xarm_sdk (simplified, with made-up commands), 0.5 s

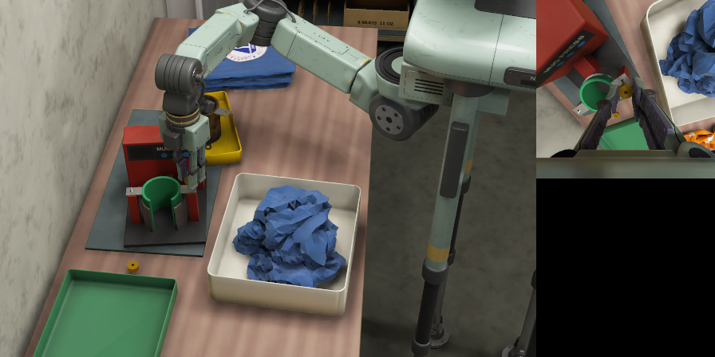R 602 254 151, 0 1 -100, -96 27 0, 21. Base. Camera 31 1442 1354, 24 -69 -68, -95 -30 -2
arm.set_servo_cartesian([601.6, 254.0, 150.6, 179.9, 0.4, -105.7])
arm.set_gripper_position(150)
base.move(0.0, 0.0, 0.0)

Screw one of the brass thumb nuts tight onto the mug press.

arm.set_servo_cartesian([604.0, 247.6, 142.7, 179.9, 0.2, -105.7])
arm.set_gripper_position(81)
